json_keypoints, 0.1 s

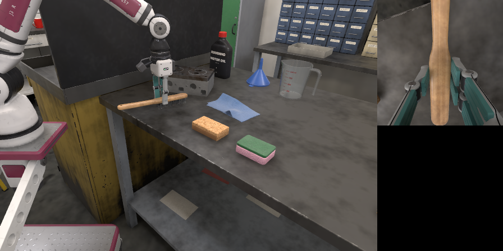R 413 -507 922, 0 0 -100, 88 47 0, 29. Camera -402 -585 1281, 86 -2 -50, -2 -100 1
{"arm": {"points": [413.0, -506.2, 1042.3, 391.6, -518.3, 922.3, 434.9, -495.3, 922.3]}}

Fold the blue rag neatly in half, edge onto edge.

{"arm": {"points": [418.0, -505.0, 1042.6, 399.5, -512.1, 922.6, 436.6, -498.9, 922.6]}}
